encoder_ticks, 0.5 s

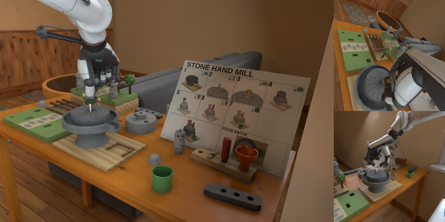R joints -10 -10 118 15 49 -58, 520 177 162, 0 2 -100, 77 64 1, 12, tips 24 42 155, 25 88 157, 9 63 95, -14 59 85, -30 58 77. Torso joints 324. Camera 5 -411 414, 80 49 -35, 53 -84 5
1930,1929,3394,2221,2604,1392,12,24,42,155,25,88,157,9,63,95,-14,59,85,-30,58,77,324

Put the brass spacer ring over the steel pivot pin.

1918,1930,3403,2233,2589,1399,0,24,46,154,25,85,155,9,63,95,-14,59,85,-30,58,77,324
